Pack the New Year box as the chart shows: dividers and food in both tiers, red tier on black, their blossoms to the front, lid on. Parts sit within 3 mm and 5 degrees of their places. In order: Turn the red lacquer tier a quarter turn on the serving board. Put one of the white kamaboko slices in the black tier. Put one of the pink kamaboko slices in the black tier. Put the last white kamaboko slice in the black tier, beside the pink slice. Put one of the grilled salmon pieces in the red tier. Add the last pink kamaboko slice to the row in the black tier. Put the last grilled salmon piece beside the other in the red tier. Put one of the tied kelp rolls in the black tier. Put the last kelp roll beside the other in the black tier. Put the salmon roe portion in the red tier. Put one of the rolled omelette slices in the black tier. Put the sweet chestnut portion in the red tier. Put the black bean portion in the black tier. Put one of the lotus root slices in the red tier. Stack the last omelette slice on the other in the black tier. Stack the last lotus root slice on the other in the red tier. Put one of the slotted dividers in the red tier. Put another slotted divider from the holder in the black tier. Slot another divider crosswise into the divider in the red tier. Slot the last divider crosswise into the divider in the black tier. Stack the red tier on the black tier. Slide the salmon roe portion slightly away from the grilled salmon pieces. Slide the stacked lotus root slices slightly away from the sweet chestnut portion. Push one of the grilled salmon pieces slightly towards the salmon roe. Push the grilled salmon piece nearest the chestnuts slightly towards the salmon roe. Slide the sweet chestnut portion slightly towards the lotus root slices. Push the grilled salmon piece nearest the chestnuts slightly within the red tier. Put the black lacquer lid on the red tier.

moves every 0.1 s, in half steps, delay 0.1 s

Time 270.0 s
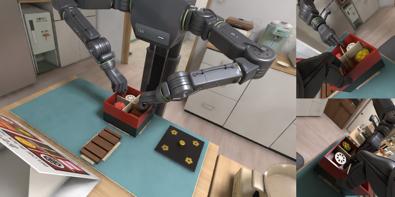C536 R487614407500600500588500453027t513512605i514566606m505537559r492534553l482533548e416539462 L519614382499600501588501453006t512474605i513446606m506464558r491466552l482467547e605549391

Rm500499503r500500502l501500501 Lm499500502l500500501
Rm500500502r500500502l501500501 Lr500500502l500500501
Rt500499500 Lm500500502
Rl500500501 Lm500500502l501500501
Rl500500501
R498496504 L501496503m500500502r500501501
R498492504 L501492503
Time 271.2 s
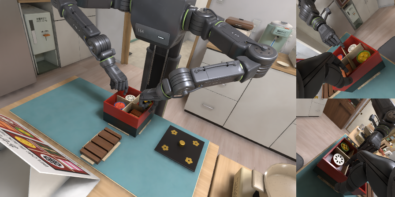C536 R487610407500600500587500451035t513507605i513571606m505537562r492534555l482533550e415537462 L519609381499600500589501454006t512474605i513447605m505464563r491466555l482467550e607548392

R507468468499554493500e510470489 L561450477498462499500
R511472456498574490500 L581452469498448499500
R514478446496588487500 L581466469501450498500
R516492443491594487500 L560482479501462498500
R512506441488594487500 L533492488501478498500
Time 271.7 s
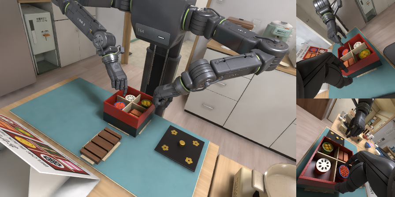C536 R489606398506600498554495416035t513507605i513571606m505537562r492534555l482533550e417538461 L533602376500600500598500481006t512474605i513447605m505464563r491466555l482467550e620543401

R509514446488584489500
R507518461488566492500
R506514476491544495500
R503510490
hold
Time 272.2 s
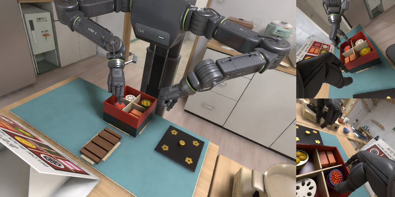C536 R491609390508599489513488402035t513507605i513571606m505537562r492534555l482533550e421552458 L534601375500600500599500485006t512474605i513447605m505464563r491466555l482467550e621542402

hold
hold
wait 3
R495500504
L496500503
hold
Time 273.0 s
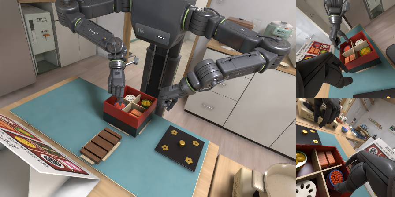C536 R491609389508599488512487402035t513507605i513571606m505537562r492534555l482533550e421553458 L534601375500600500599500485006t512474605i513447605m505464563r491466555l482467550e621542402

hold
L499498502
hold
R501498503
R502502501502500505500
R503510499502502514500e517492480
R503520499503502517500e521494477
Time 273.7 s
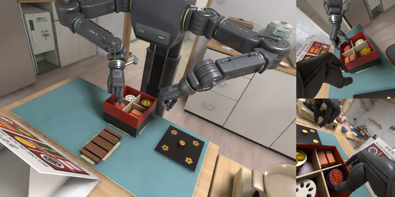C536 R491609390507599489513488402035t513507605i513571606m505537562r492534555l482533550e422552457 L534602375500600500599500485006t512474605i513447605m505464563r491466555l482467550e621543402

R502528501
R501532503501500507500
R498532504
R498526504
R499520502
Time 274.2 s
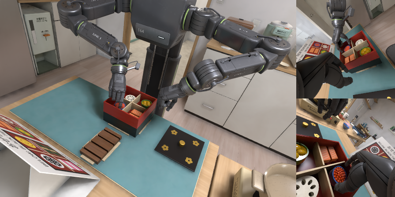C536 R491615389500599490513490401035t513507605i513571606m505537562r492534555l482533550e425555455 L534602375500600500599500485006t512474605i513447605m505464563r491466555l482467550e621543402

R500512500
hold
R501502503
hold
hold
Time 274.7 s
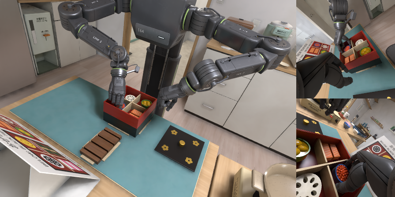C536 R491618389499599490513490401035t513507605i513571606m505537562r492534555l482533550e425556455 L534602375500600500599500485006t512474605i513447605m505464563r491466555l482467550e621543402

Rt500504500i500496500
hold
Rt500504500i500496500
Rt500504500i500495500
Rt499500500i500499500
Rt500503500i500497500m500500499r500500499l500500499
Rm500500498r500500498l500500498
R499496502t500504500i500496500m500500497
R497494505500498500500r500500498
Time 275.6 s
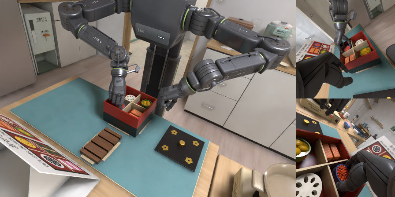C536 R491617389500599490513490401029t513510605i513567606m505537560r492534554l482533548e425556455 L534602375500600500599500485006t512474605i513447605m505464563r491466555l482467550e621543402

R494494508500492500500t500504499m500500498l500500499
R490496511498486499500
R487498512498484499500r500500499
R488500510498486499500
R492502507500490500500
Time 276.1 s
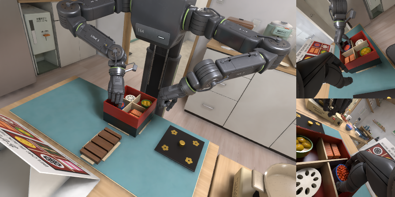C536 R489617391501599489521489403029t513510604i513567606m505537558r492534552l482533547e422555457 L534602375500600500599500485006t512474605i513447605m505464563r491466555l482467550e621543402

hold
hold
R499500502
hold
hold
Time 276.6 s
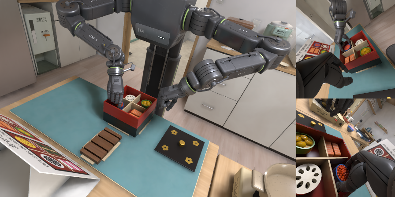C536 R489617391501599489523489403029t513510604i513567606m505537558r492534552l482533547e422554458 L534602375500600500599500485006t512474605i513447605m505464563r491466555l482467550e621543402

Rt500502500i500498500
Rt500499500i500499500
Ri500501500
Rt500498500i500502500
Rt500498500i500503500
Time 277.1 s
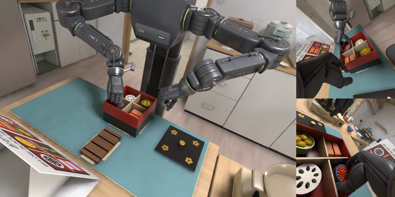C536 R489617391501599489523489403031t512509604i513568606m505537558r492534552l482533547e422554458 L534602375500600500599500485006t512474605i513447605m505464563r491466555l482467550e621543402

Rt500497500i500503500
Rt500498500i500503500m500500501r500500501l500500501
Rt500499500m500500503r500500502
hold
R498496504r500500502l501500501
R498488504m500500501r500500502l501500501
R498478504m500500501l501500501
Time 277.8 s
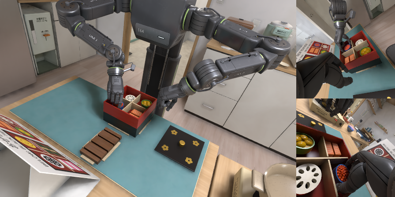C536 R489617391501599489523489403035t512506604i513572606m505537561r492534555l482533549e422554458 L534602375500600500599500485006t512474605i513447605m505464563r491466555l482467550e621543402

R499468502l500500501
R499460502l500500501e495470497
R504460509501502498500e497474496
R513470522502504496500e499484497
R531482545504506493500
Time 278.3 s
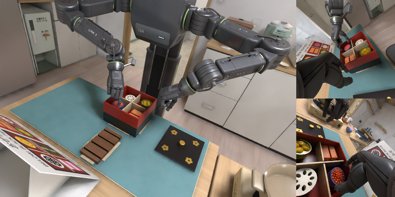C536 R489610392501599490522490403035t512506604i513572606m505537562r492534555l482533550e421550457 L534602375500600500599500485006t512474605i513447605m505464563r491466555l482467550e621543402

R549488572506510488500
R557492583509512487500e507524499
R550496575509512487500e508520497
R534498553
R519500530503504495500
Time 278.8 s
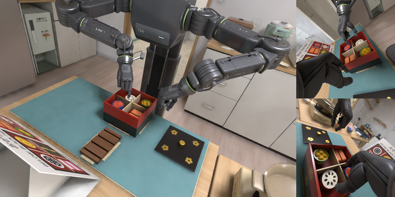C536 R499609405509599494514493401035t512506604i513572606m505537562r492534555l482533550e422553457 L534601375500600500599500485006t512474605i513447605m505464563r491466555l482467550e621543402

hold
hold
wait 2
R501510503502500501500
R501524503503502499500
R501538503
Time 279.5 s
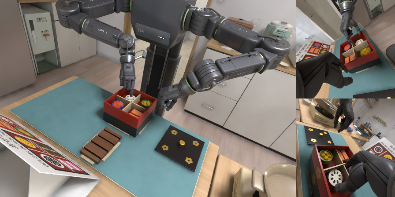C536 R500610407509599495513493401035t512506604i513572606m505537562r492534555l482533550e422555457 L534602375500600500599500485006t512474605i513447605m505464563r491466555l482467550e621543402

R501544503
R501546503
R501542503
R499534502
R499524502
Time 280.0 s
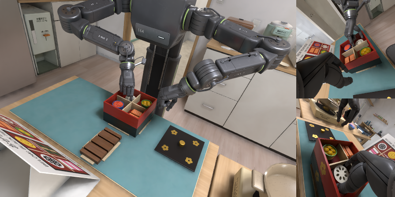C536 R501619407510599496513494401035t512506604i513572606m505537562r492534555l482533550e424561458 L534602375500600500599500485006t512474605i513447605m505464563r491466555l482467550e621543402

R499514502
hold
hold
hold
Rt500506500i500497499
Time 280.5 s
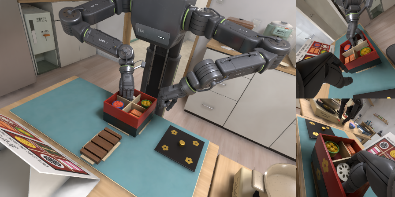C536 R501621407510599495513494401035t512506604i513572606m505537562r492534555l482533550e424562459 L534601375500600500599500485006t512474605i513447605m505464563r491466555l482467550e621543402

hold
Ri500496499
Rt500504500i500495500
Rt500504500i500498500
Rt500503500i500496500
Rm500500498r500500498l500500499
R499498502t500503500i500495500m500500497l500500498
R495496504502496501500t500504500r500500497
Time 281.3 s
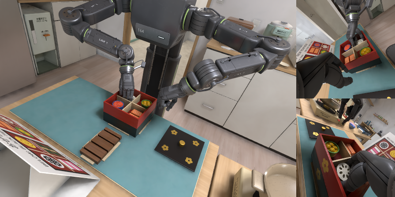C536 R501621407510599495513494401028t512512604i512568605m505537561r492534555l482533549e424562459 L534602375500600500599500485006t512474605i513447605m505464563r491466555l482467550e621543402

R492496507500492500500m500500498l500500498e490482502
R488496510499486502500e486480506
R486498511499484502500
R488500510500486500500
R492502507
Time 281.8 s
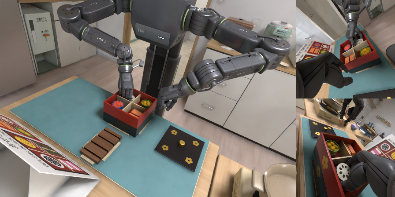C536 R499621408509600496520494402027t512512605i512567605m505537559r492534552l482533547e421559460 L534601375500600500599500485006t512474605i513447605m505464563r491466555l482467550e621543402

R497504505500496500500
R498502504
hold
hold
Rt500502500i500498500
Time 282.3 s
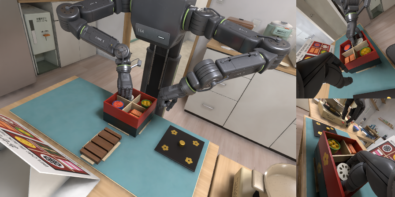C536 R498621408509600496522494403027t512512605i512567605m505537559r492534552l482533547e421559460 L534602375500600500599500485006t512474605i513447605m505464563r491466555l482467550e621543402

Rt501500500i500500501
Rt500499500i500501500
Rt500498500i500502500
Rt500497500i500502499
Rt500497500i500503500
Rt500497500m500500501r500500501l500500501
Rm500500502r500500502
